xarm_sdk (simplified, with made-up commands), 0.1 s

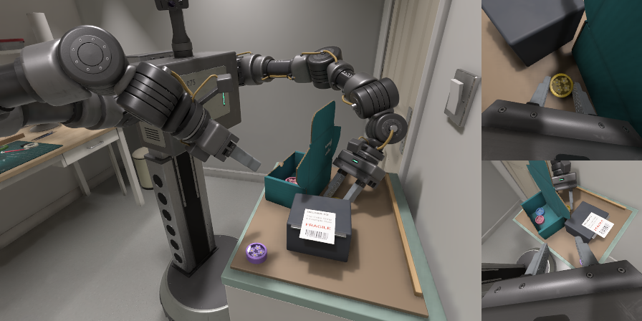R 465 -252 208, 30 64 -71, 90 -43 0, 51. L 591 -54 30, -32 -53 -79, -85 52 0, 43. Base. Camera 736 -605 431, -56 69 -45, 80 59 -8
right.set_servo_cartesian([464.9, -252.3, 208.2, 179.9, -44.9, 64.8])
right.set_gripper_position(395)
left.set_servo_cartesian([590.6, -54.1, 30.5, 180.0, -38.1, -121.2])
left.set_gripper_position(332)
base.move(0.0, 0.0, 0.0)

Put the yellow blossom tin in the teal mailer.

right.set_servo_cartesian([465.0, -252.3, 208.2, 179.9, -44.9, 64.8])
left.set_servo_cartesian([594.9, -47.3, 37.3, 180.1, -38.1, -121.3])
left.set_gripper_position(295)
